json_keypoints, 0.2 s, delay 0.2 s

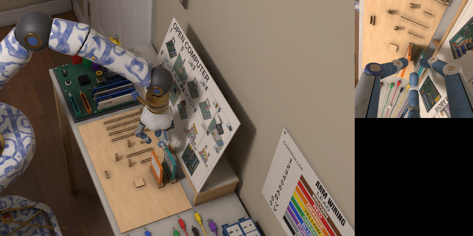R 541 -186 158, 1 0 -100, 99 -17 1, 25, tips 0 -20 147, 18 10 147, -17 10 147. Base. Camera 121 -1083 1516, 29 55 -78, 91 -40 6
{"arm": {"points": [540.7, -187.0, 278.2, 519.4, -182.7, 158.1, 563.4, -190.2, 158.3], "thumb": [0.0, -20.3, 146.8], "index": [17.8, 10.1, 146.5], "middle": [-17.4, 10.3, 146.5]}, "base": [0.0, 0.0, 0.000]}

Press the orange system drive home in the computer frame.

{"arm": {"points": [535.9, -224.1, 254.5, 513.6, -224.4, 134.4, 558.3, -224.4, 134.5], "thumb": [0.0, -20.6, 146.9], "index": [18.1, 10.2, 146.7], "middle": [-17.7, 10.4, 146.7]}, "base": [0.0, 0.1, 0.000]}
